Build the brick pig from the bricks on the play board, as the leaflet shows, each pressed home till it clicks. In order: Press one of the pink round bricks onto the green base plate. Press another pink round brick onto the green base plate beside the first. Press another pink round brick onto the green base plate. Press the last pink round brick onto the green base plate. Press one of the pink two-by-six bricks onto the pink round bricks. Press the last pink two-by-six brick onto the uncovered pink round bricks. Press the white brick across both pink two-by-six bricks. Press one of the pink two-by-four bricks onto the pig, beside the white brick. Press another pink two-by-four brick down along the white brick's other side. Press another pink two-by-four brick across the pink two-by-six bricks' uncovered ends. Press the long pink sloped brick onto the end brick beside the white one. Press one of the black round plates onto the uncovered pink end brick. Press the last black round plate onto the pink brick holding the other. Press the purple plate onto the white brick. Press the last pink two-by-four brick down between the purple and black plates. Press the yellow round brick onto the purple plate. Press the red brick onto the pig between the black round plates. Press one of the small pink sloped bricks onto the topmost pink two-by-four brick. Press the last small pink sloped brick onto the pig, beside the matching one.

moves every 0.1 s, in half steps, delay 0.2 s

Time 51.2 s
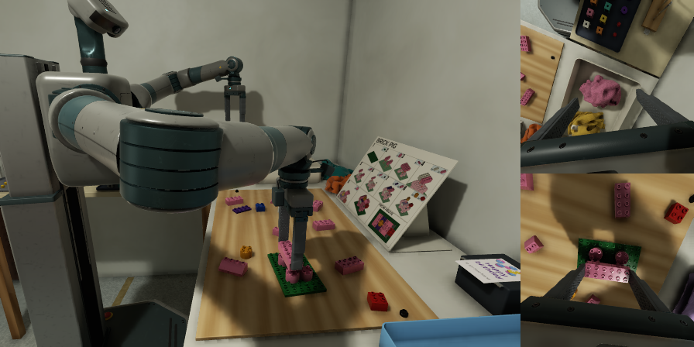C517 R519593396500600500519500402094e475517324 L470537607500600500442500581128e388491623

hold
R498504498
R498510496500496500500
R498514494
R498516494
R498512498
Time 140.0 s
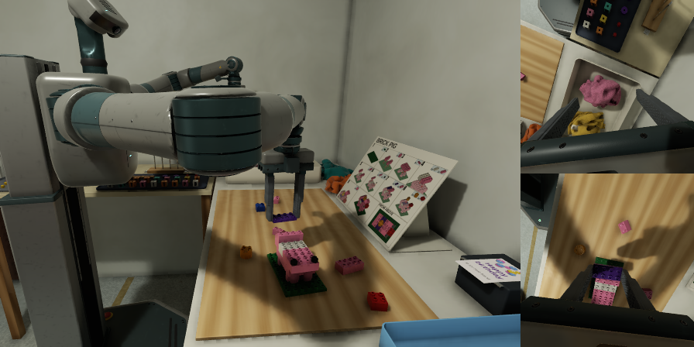C517 R518578411500600500596500527063e483512331 L470537607500600500442500581128e388491623

R513508464500504500500
hold
R502502492
hold
hold
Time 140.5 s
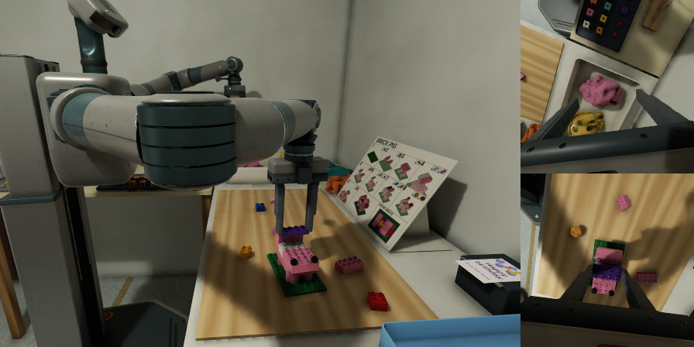C517 R522580401500600500597500523063e479513327 L470537607500600500442500581128e388491622

hold
R498508498
R496520498500502500500
R494538498
R494546498
R496538500
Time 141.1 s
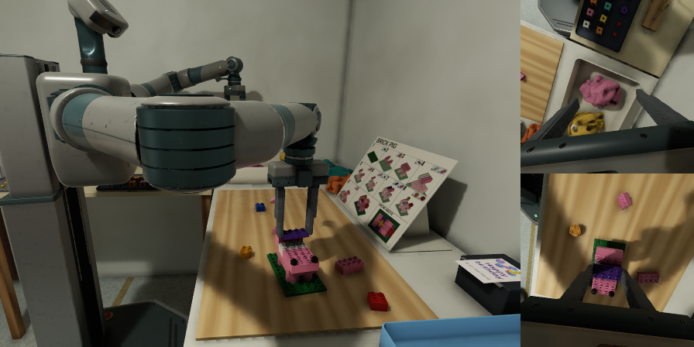C517 R522583401500600500597500523063e479514327 L470537607500600500442500581128e388491622

R500520500
R502506504
R502504506
R498500504
R494498502
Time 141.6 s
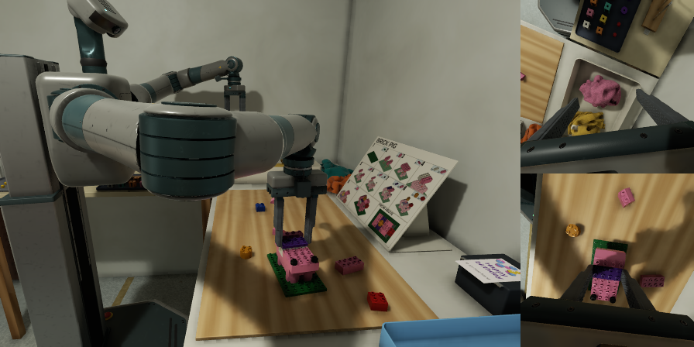C517 R521588401499600500597501523063e480516328 L470537607500600500442500581128e388491622

R496498498
R498502496
R500522496e502502502
R498540498
R498544498
